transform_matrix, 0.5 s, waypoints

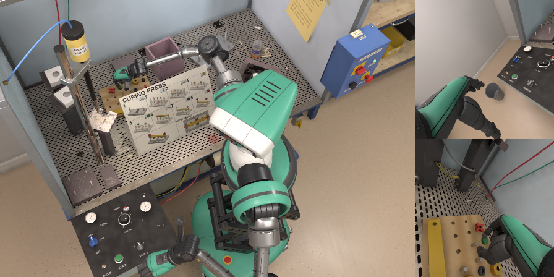R 496 -614 75, 4 -3 -100, 85 -52 5, 9, tips 15 30 124, 15 64 125, 7 43 74, -10 40 66, -22 39 59. L 410 314 254, 0 0 -100, -100 0 0, 96, tips 15 12 123, 21 -106 124, 4 -106 125, -13 -107 122, -28 -104 102. Base. Camera 366 724 1758, -12 -50 -86, -99 17 4
right matrix: 0.521 0.853 0.039 0.496 0.854 -0.520 -0.025 -0.614 -0.002 0.046 -0.999 0.075; gripper: 0.009; thumb: 0.015 0.030 0.124; index: 0.015 0.064 0.125; middle: 0.007 0.043 0.074; ring: -0.010 0.040 0.066; little: -0.022 0.039 0.059
left matrix: 0.000 -1.000 0.000 0.410 -1.000 0.000 0.000 0.314 0.000 0.000 -1.000 0.254; gripper: 0.096; thumb: 0.015 0.012 0.123; index: 0.021 -0.106 0.124; middle: 0.004 -0.106 0.125; ring: -0.013 -0.107 0.122; little: -0.028 -0.104 0.102
base: 0.000 0.000 0.000

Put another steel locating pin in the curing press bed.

right matrix: 0.521 0.852 0.043 0.500 0.853 -0.521 -0.027 -0.615 0.000 0.051 -0.999 0.037; thumb: 0.015 0.029 0.124; little: -0.021 0.039 0.059
